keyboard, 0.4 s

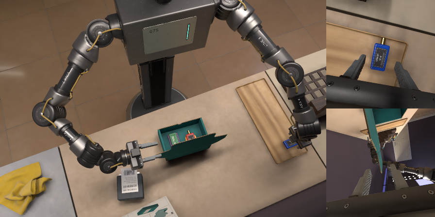R -18 1137 297, 94 17 28, -29 1 96, 44. L 679 1335 402, 22 97 9, 37 0 -93, 68. Base. Camera 2251, 1 92 40, 100 -1 0

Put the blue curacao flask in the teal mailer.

L> d1 f36
